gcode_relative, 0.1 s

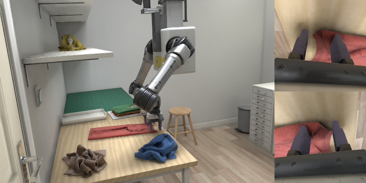R 171 -34 28, 0 0 -100, -99 12 0, 45. L 174 95 28, 0 0 -100, 99 -13 0, 47. Base. Camera 599 1384 576, -24 -95 -22, -97 25 -6

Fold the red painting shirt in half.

T2 G91 G1 X-0.1 Y-0.3 Z-0.8
